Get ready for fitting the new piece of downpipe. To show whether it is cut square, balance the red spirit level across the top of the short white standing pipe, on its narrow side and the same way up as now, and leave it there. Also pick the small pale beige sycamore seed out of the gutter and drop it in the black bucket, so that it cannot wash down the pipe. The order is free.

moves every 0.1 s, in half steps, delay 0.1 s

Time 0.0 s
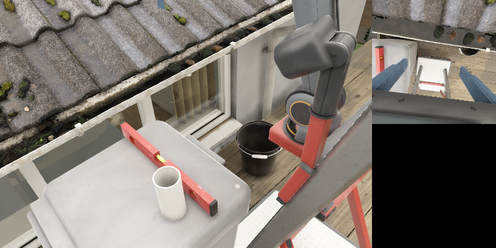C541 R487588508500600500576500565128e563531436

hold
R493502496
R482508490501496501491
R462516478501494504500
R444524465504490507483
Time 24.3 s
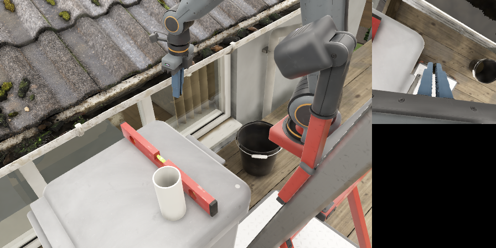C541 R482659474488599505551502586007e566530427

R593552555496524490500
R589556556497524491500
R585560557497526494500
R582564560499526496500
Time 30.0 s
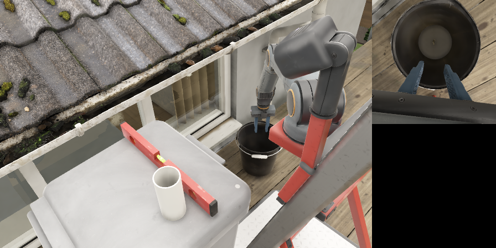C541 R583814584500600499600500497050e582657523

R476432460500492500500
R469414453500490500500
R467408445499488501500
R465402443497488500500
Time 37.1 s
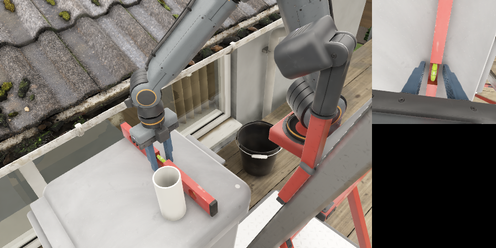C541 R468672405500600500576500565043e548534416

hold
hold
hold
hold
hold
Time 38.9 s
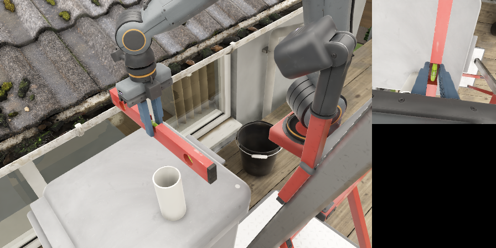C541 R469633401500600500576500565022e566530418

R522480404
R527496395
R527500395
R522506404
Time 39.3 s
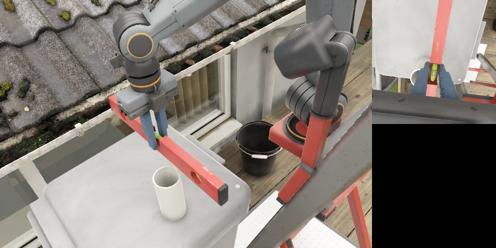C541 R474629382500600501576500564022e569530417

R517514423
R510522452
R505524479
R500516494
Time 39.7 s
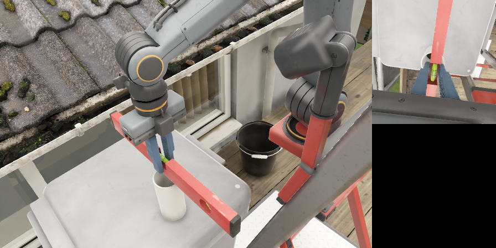C541 R477633368500600500576500565022e566530414

hold
hold
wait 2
R499502501
R497506503
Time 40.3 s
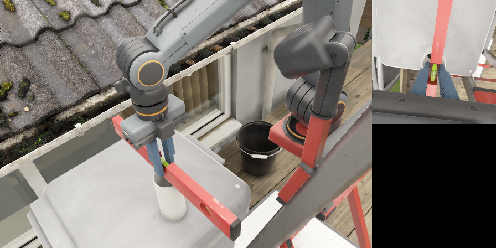C541 R477634368500600500576500565022e566530414

R496506504
R496506501
R497506500
R500506500
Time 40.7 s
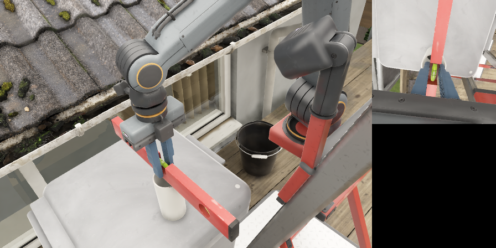C541 R476636368500600500576500565022e565530413

R501502501
R500502500
R500498500
hold
hold
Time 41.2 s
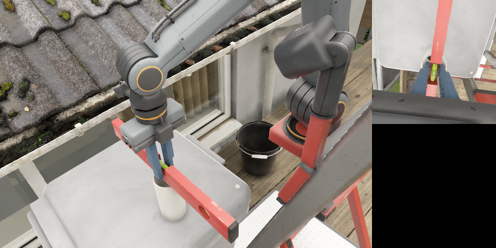C541 R476637368500600500576500565022e564530413

hold
hold
hold
R500500500500500500530
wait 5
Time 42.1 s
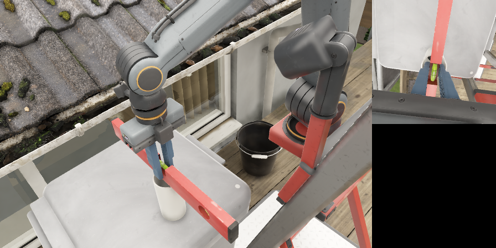C541 R476637368500600500576500565022e564530413

hold
hold
hold
hold
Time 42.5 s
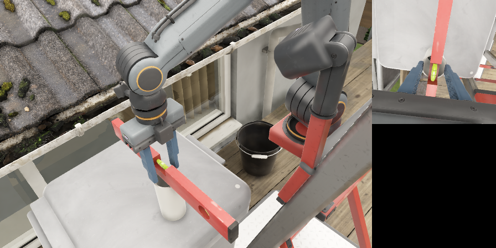C541 R476637368500600500576500565052e564530413

R501494501
R501484501
R500468500
R499450499
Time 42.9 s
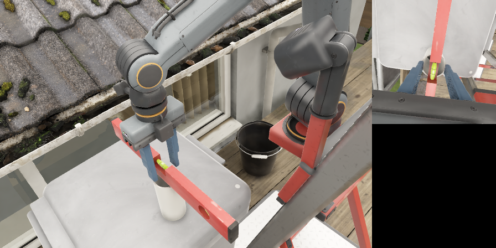C541 R476635368500600500576500565052e565530413

R500436500
R501428501
R511426506500498500516
R528428515
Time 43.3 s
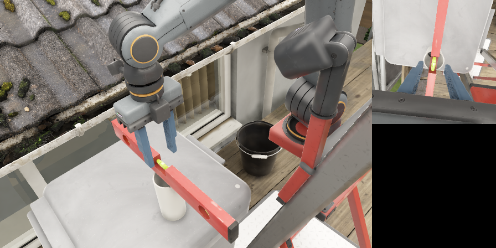C541 R476622368500600500576500565052e568530415

R546436522500500500532
R553450527
R549464525501500499526
R536478518
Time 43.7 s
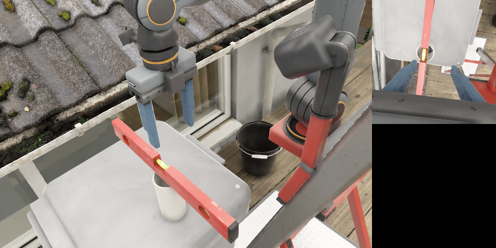C541 R485609373499600500576501565090e578529420

R521488510
R510494504
hold
hold
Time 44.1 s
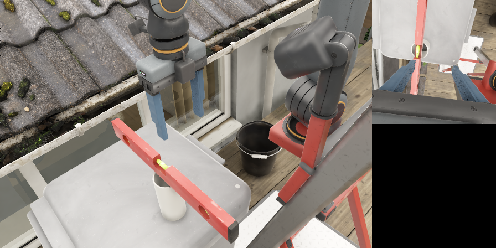C541 R489607375500600500576500565090e583529422

hold
hold
hold
hold
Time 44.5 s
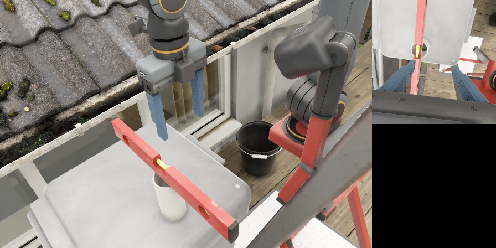C541 R489607375500600500576500565090e583529422

hold
hold
hold
hold
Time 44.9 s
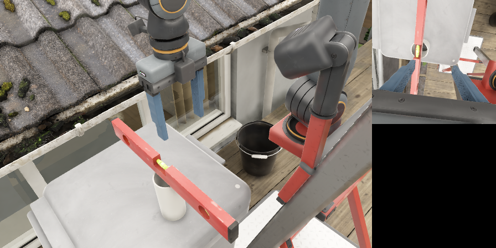C541 R489607375500600500576500565090e583529422

done
